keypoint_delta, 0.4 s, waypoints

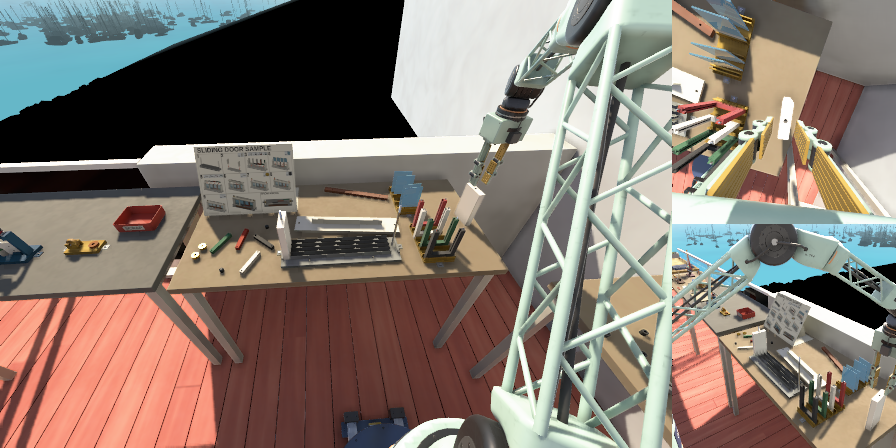R 565 562 847, -1 100 -1, 97 2 23, 44. Base. Camera 783, 0 69 72, 100 0 0

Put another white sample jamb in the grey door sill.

R499558503504501501504498502 B500500500
